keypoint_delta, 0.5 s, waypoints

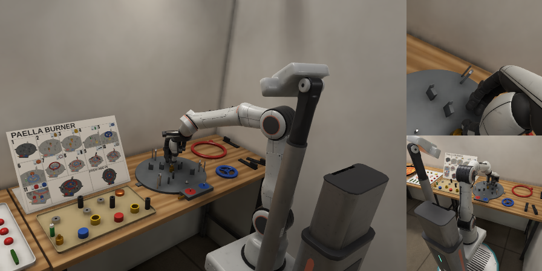R -70 711 1328, 0 100 1, -42 -1 91, 19, tips 27 50 175, 34 91 178, 9 91 178, -14 57 92, -30 55 83. Base. Camera 760, 5 39 92, 99 -12 0

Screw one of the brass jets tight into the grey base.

R503503473506499487494499513t490485503i500500501m500499500r499500500l500500499 B500500500
